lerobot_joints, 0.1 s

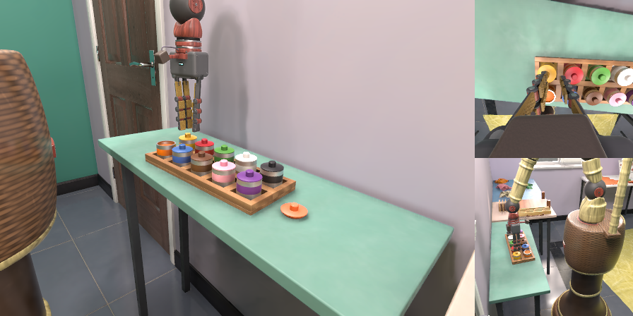R joints -1 17 45 95 0 23 -15, 517 10 99, 0 0 -100, 28 -96 0, 28. Torso joints 330. Camera 184 -646 275, 56 75 -35, 81 -59 4
{"j1.pos": -1.0, "j2.pos": 16.9, "j3.pos": 45.2, "j4.pos": 94.8, "j5.pos": -0.1, "j6.pos": 22.7, "j7.pos": -15.1, "grip.pos": 21, "t1.pos": 329.8}

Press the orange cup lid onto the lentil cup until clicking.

{"j1.pos": 4.5, "j2.pos": 17.3, "j3.pos": 44.7, "j4.pos": 94.3, "j5.pos": -0.2, "j6.pos": 23.5, "j7.pos": -20.5, "grip.pos": 21, "t1.pos": 329.8}
